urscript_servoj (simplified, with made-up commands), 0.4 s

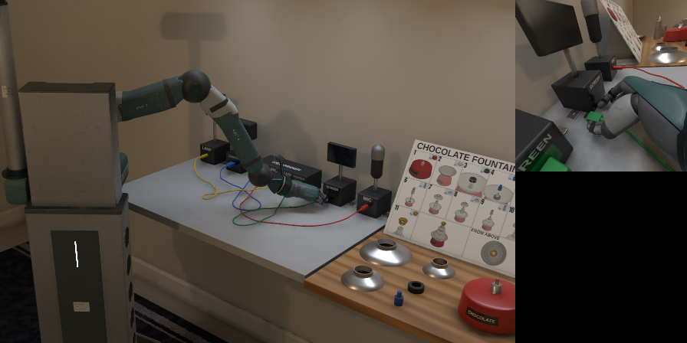R joints 81 65 87 -33 64, 214 -713 13, 63 -48 -61, -60 -80 2, 20, tips 16 22 123, 15 70 125, 7 44 68. Torso joints 602. Base. Camera -1898 -507 946, 93 0 -37, 0 -100 1
servoj([1.4083, 1.1321, 1.5168, -0.5838, 1.1238])
rq_move(202)
set_thumb([0.016, 0.022, 0.123])
set_index([0.015, 0.070, 0.125])
set_middle([0.007, 0.044, 0.068])
set_torso([0.602])
set_base([0.000, 0.000, 0.0000])

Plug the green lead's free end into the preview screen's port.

servoj([1.4090, 1.1202, 1.5365, -0.5791, 1.1251])
rq_move(208)
set_thumb([0.016, 0.024, 0.124])
set_index([0.015, 0.069, 0.126])
set_middle([0.007, 0.044, 0.071])
set_base([0.000, 0.000, -0.0002])
